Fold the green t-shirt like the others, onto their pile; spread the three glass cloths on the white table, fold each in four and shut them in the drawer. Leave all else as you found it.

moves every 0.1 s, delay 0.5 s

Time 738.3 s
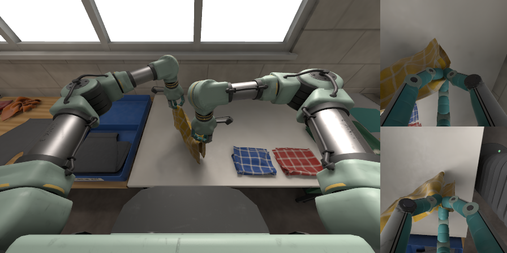C549 R515612331508599507452511413003t500489646i502503646m488506646e579547322 L480611386503597523448482584002t500507648i507495647m490494647e427555323 E500549

R516495526504483497500 L490495498502484495500
R515494526504484498500e509518496 L491494498502484495500
R514495526504484498500e509518496 L491494497502484495500
R513495527505484497500 L492494498502483496500
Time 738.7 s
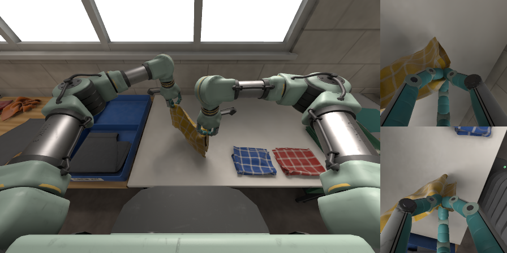C549 R521610340509599514470516406003t500489646i502503646m488506646e584549320 L477610386504597526433484572001t500507648i507495647m490494647e423554323 E500549

R512495528505483497500 L493495497502484496500
R512494528505483497500 L494495497502484496500
R512494529504483497500 L494494496502484495500
R511494529504484497500 L495494495502484495500e496494499
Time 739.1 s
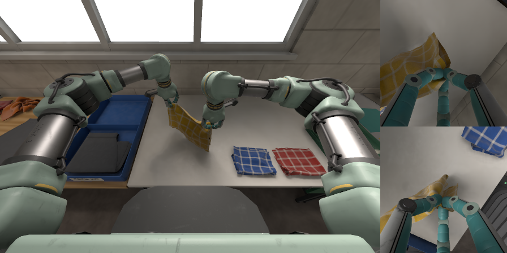C549 R526609348509598519488520403003t500489646i502503646m488506646e588553319 L473609386504596528420486559002t500507648i507496647m490494647e419553322 E500549

R510494529504484497500 L496494495502484495500
R509495529504484498500 L497494494502484496500
R508495529505483498500 L498495494502484496500
R507495529505483498500 L499494494502484496500
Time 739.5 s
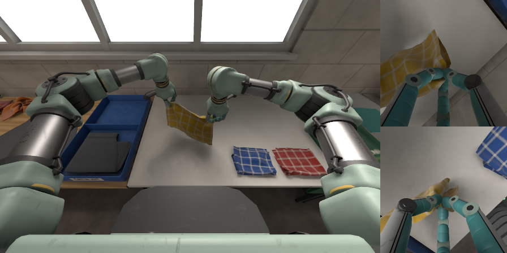C549 R530608358508596526507525403003t500489646i502503646m488506646e590557318 L471607386503595531410489543001t500506648i507496647m491494647e417552321 E500549

R506494530505483497500 L500495494502484495500
R505495529504484497500 L500495494502484495500
R504495526504486497500 L500495495501486496500
R503496520503489498500 L500496495501489497500
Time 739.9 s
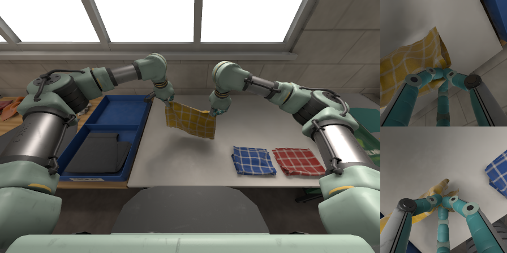C549 R533607368505595530525528407003t500489645i502503646m488506646e591561317 L470606385502594534404493526001t500506648i507496647m491494647e414549320 E500549

R502497512502493499500 L500496497
hold
L500498498
hold
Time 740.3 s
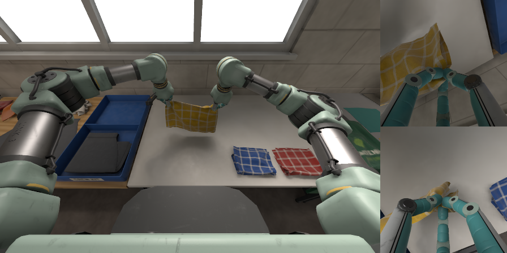C549 R535605378502594535543531415003t500489645i502503646m488506646e590564317 L470605384501593536400498508001t500506648i508496647m491493647e413548319 E500549

R500498498501500500500
hold
Rm527488481
hold
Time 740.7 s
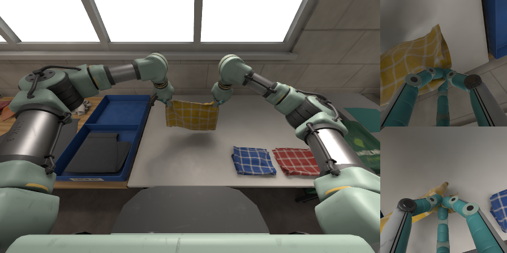C549 R535605383500593537550532419002t500489645i501503646m488505645e589566317 L470604383500593537400500501001t500506648i508496647m491493647e413547319 E500549

hold
hold
R499497498
hold
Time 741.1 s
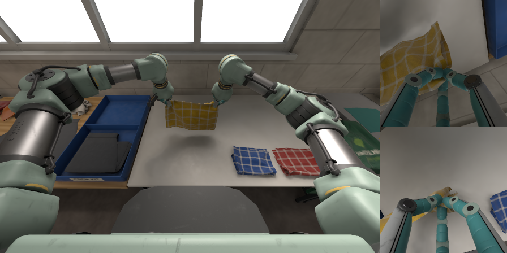C549 R535605383500593537550532420002t500489645i501504646m489503645e589566317 L470604383500593537400500501001t500506648i508496647m491493647e413546319 E500549

hold
hold
hold
hold
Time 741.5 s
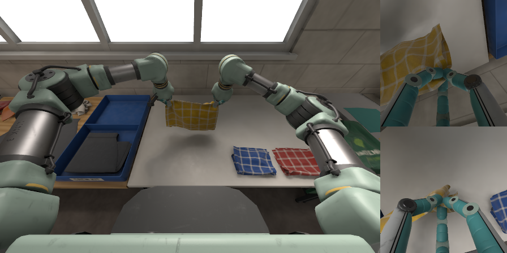C549 R535605383500593538550533420002t500489645i501504646m489503645e589566317 L470604383500593537400500501001t500506648i508496647m491493647e413546319 E500549

hold
hold
hold
hold
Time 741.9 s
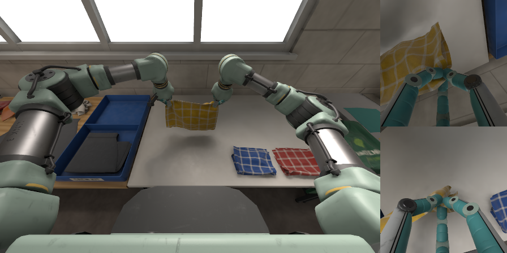C549 R535605383500593538550533420002t500489645i501504646m489503645e589566317 L470604383500593537400500501001t500506648i508496647m491493647e413546319 E500549

hold
hold
hold
hold
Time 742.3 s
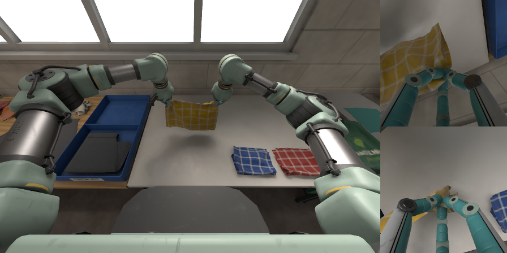C549 R535605383500593538550533420002t500489645i501504646m489503645e589566317 L470604383500593537400500501001t500506648i508496647m491493647e413546319 E500549

R501499499 L500499499
R502501499 L500501499
R503502499 L501502499501500500500
R504504500501500500500 L501504499
R505504500 L501504500502500500500
R506505500 L501505500
R506504500502500500500 L501504500
R505505500e500511498 L501505500501499500500
R505505500 L501505500502499500500
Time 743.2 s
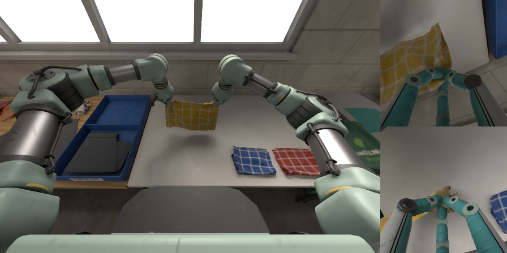C549 R536605383500593538550533420002t500489645i501504646m489503645e590566317 L470605383500593537400500501001t500506648i508496647m491493647e413547319 E500549

R505505500501500500500 L501505500
R505503500 L500503499
R504502499501500500500 L500502499
hold
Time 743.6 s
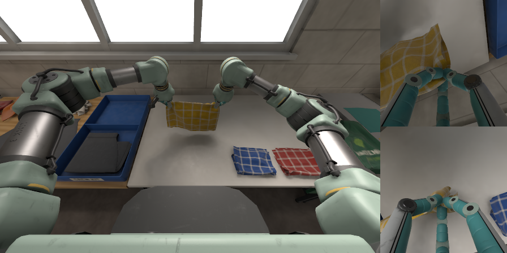C549 R537607383500592539550534420002t500489645i501504646m488503645e591568316 L470607384500592538400499501001t500506648i508496647m491493647e413548319 E500549

hold
hold
hold
hold
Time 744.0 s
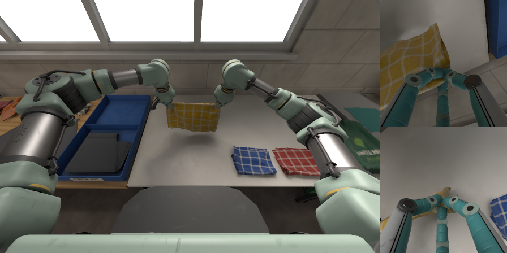C549 R539609384500592540550535421002t500489645i501504646m488503645e592570315 L471608384499592540400499500001t500506648i508496647m491493647e413550319 E500549

hold
hold
hold
hold
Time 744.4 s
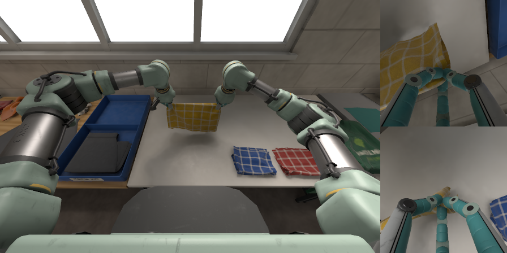C549 R539609384500592540550535421002t500489645i501504646m488503645e592571315 L471609384499592540400499500001t500506648i508496647m491493647e413550319 E500549

hold
hold
hold
hold
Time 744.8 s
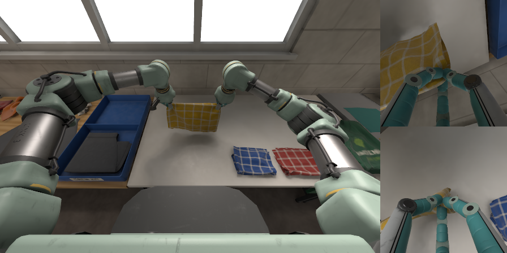C549 R540609384500592540550535421002t500489645i501504646m488503645e592571315 L471609384499592540400499500001t500506648i508496647m491493647e413550319 E500549

hold
hold
hold
hold
